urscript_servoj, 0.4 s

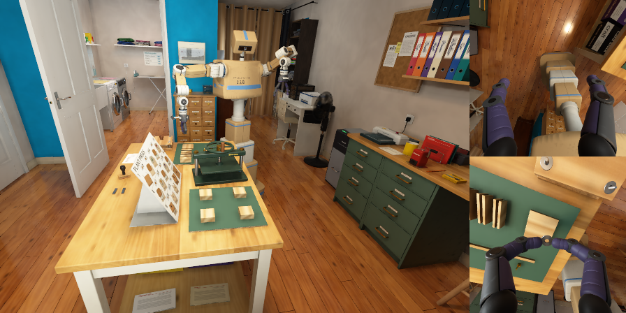R joints 82 92 -112 85 -60 2 -88, 200 -630 913, 0 0 -100, -99 15 0, 14, tips 0 -16 130, 0 14 130. L joints 124 10 -106 89 -82 33 -103, 384 128 1184, 0 0 -100, 0 -100 0, 126, tips 0 75 146, 0 -74 147. Torso joints 618. Base. Camera 1694 -1231 1464, -74 53 -41, 56 83 5
servoj([1.4306, 1.6017, -1.9511, 1.4872, -1.0493, 0.0398, -1.5277]) # right
rq_move(228) # right
set_thumb([0.000, -0.016, 0.130]) # right
set_index([0.000, 0.014, 0.130]) # right
servoj([2.1628, 0.1786, -1.8435, 1.5610, -1.4231, 0.5811, -1.7977]) # left
rq_move(0) # left
set_thumb([0.000, 0.075, 0.146]) # left
set_index([0.000, -0.074, 0.147]) # left
set_torso([0.618])
set_base([0.000, 0.000, 0.0000])

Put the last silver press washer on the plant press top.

servoj([1.4261, 1.5941, -1.9560, 1.4663, -1.0403, 0.0534, -1.5383]) # right
rq_move(255) # right
set_thumb([0.000, -0.013, 0.128]) # right
set_index([0.000, 0.009, 0.128]) # right
servoj([2.1638, 0.1653, -1.8419, 1.5523, -1.4240, 0.5830, -1.7922]) # left
set_base([-0.009, -0.018, -0.0527])
